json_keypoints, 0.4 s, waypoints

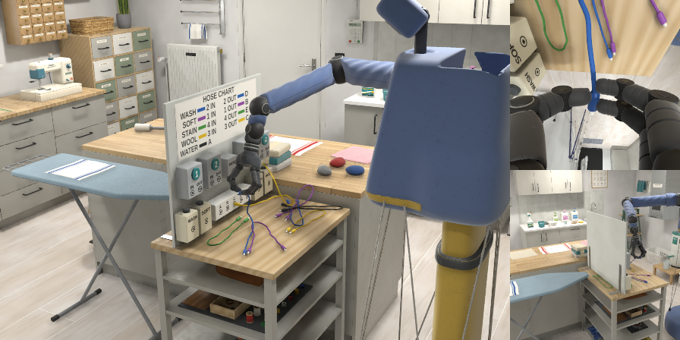R 755 -26 232, 2 40 -92, -100 1 -2, 5, tips 0 -16 158, 15 9 160, -15 13 161. Base. Camera -516 1993 1134, 49 -81 -32, -86 -51 -2
{"arm": {"points": [752.9, -73.6, 341.6, 767.5, -25.7, 231.8, 742.9, -25.4, 231.5], "thumb": [0.0, -16.2, 157.9], "index": [15.2, 8.7, 160.3], "middle": [-15.2, 12.9, 160.6]}, "base": [0.0, 0.0, 0.000]}

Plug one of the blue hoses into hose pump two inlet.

{"arm": {"points": [719.0, -136.4, 418.9, 738.0, -75.6, 316.7, 718.2, -72.7, 316.7], "thumb": [0.0, -7.7, 153.4], "index": [15.2, 1.2, 155.6], "middle": [-15.2, 4.6, 156.8]}}
